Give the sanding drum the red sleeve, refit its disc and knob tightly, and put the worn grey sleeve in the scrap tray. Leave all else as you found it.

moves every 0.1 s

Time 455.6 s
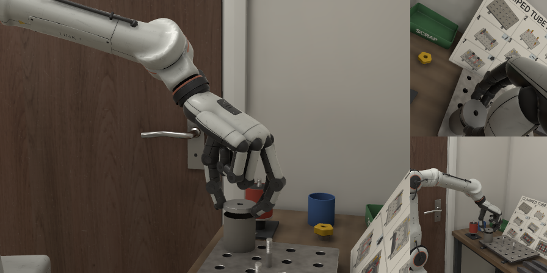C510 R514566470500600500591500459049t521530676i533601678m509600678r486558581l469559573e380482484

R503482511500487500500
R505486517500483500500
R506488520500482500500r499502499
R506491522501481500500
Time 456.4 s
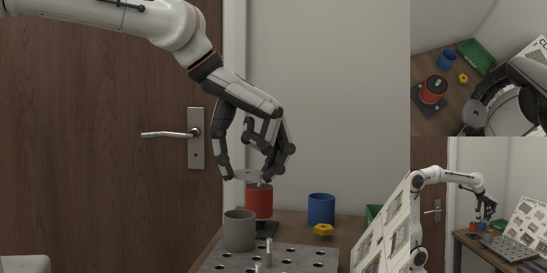C510 R519557487499600499599501510049t522530676i533601678m509600678r485561579l469559572e385482484

R507498524502481499500
R507498525502481500500
R507500524501481500500
R507502524501481500500
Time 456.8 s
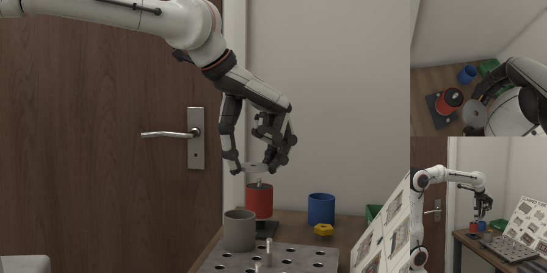C510 R523557498500600499592501538049t522530676i533601678m509600678r485561579l469559572e392482484

R506503523502481500500
R506505523502481500500
R505507520501482500500
R504511515501485500500
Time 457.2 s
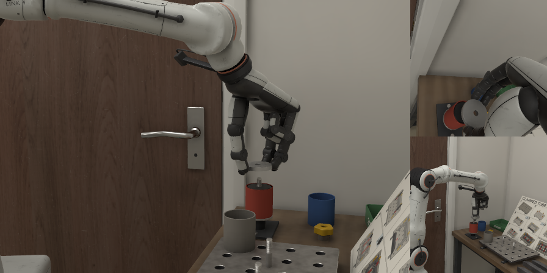C510 R525559508500600499578501563049t522530676i533601678m509600678r485561579l469559572e401484484

R503512509502488500500
R501508504502494500500
hold
hold
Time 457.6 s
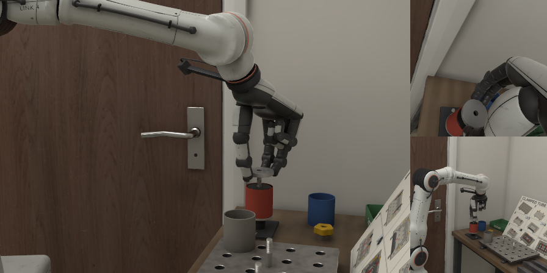C510 R527562511500600500570500571049t522530676i533601678m509600678r485561579l469559572e405485484

hold
R498501499
R498502498
R498504498
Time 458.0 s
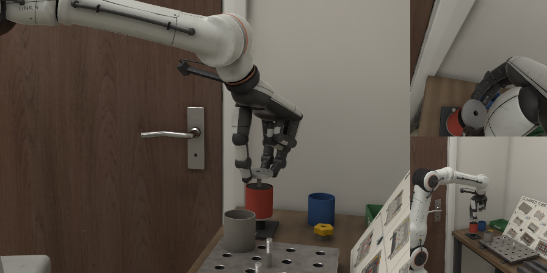C510 R526563510500600500571500571049t522530676i533601678m509600678r485561579l469559572e405484484

R498505499
R499505500
R499504500
hold
